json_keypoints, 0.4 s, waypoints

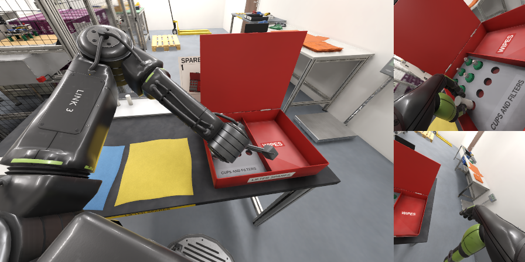R 454 -366 433, 0 0 -100, 100 0 0, 96, tips 15 -12 123, 21 106 124, 4 106 125, -13 107 122, -28 104 102. L 412 58 81, 9 14 -99, -99 -13 -11, 14, tips 15 -31 124, 24 -58 125, 5 -62 125, -10 -43 56, -22 -42 51. Base. Head 20 46. Camera 98 26 484, 65 24 -72, 34 -94 0
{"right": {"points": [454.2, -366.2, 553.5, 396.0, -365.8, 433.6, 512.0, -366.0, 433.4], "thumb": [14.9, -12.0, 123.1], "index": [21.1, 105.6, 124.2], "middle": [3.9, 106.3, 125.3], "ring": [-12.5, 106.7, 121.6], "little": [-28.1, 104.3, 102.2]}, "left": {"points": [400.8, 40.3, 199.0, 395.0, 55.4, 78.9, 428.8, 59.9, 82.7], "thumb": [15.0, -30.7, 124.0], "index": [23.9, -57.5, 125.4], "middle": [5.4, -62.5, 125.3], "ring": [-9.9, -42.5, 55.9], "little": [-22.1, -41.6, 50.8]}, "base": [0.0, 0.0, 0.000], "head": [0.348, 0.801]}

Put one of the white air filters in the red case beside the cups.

{"right": {"points": [454.3, -366.8, 553.1, 396.2, -366.5, 433.2, 512.2, -366.7, 433.1]}, "left": {"points": [401.0, 42.1, 197.1, 402.2, 58.1, 77.7, 421.9, 60.7, 80.0], "thumb": [16.1, -44.3, 120.1], "index": [22.6, -52.3, 123.3], "middle": [6.2, -56.7, 122.9], "ring": [-10.0, -42.5, 55.5], "little": [-21.7, -41.6, 50.7]}, "base": [0.2, 0.0, 0.000], "head": [0.346, 0.801]}
